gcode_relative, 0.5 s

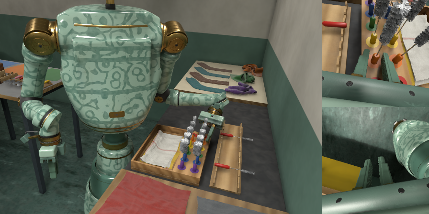R 247 -237 46, 13 -1 -99, -99 9 -13, 15. L 170 378 66, 57 -58 -59, -72 -70 0, 26. Base. Camera 987 -77 646, -86 26 -43, 27 96 5

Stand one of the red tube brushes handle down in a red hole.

T2 G91 G1 X-18.2 Y15.0 Z15.3
